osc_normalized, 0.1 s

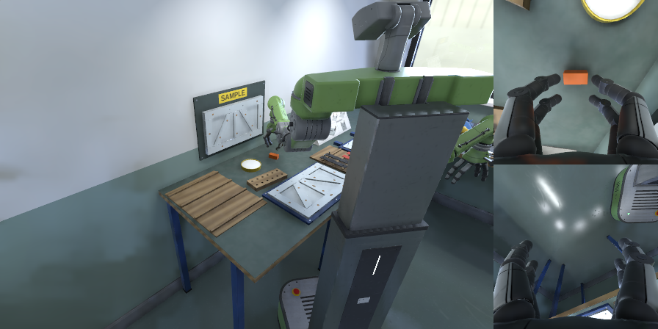R 146 -599 131, 0 0 -100, 0 100 0, 126, tips 18 -74 147, 18 74 147, -18 74 147, -18 -74 147. L 671 163 87, 1 0 -100, 67 75 0, 46, tips 19 31 146, 18 -31 146, -18 -31 146, -18 31 147. Base. Camera -724 521 809, 85 -12 -51, -14 -99 0

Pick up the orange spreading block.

[0.017, -0.012, -0.011, 0.003, 0.005, 0.000, -1.00, 0.000, 0.000, 0.000, 0.000, 0.000, 0.000, 0.000, 0.000, 0.000, 0.000, 0.000, 0.000, 0.018, -0.011, -0.011, 0.003, 0.005, 0.000, 0.27, 0.000, 0.000, 0.000, 0.000, 0.000, 0.000, 0.000, 0.000, 0.000, 0.000, 0.000, 0.000, 0.054, -0.037, 0.021]
